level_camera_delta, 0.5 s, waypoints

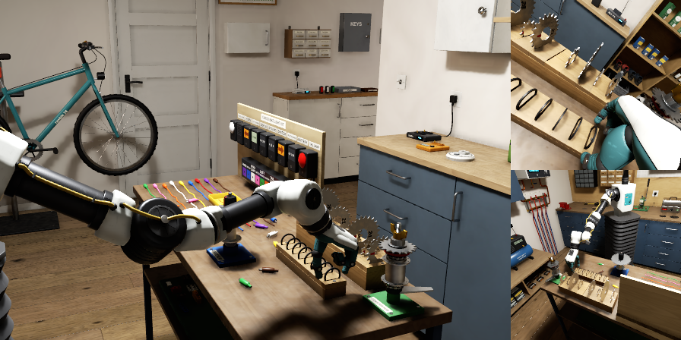R 177 521 1100, -4 100 8, 92 0 39, 34, tips 15 13 124, 15 80 125, 6 44 74, -10 40 66, -21 39 59. Base. Camera 581, 0 25 97, 100 -1 0

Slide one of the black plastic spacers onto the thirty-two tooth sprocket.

R500506500500500500493t500505500i500495500m500500500r500500500l501500500 B500500500
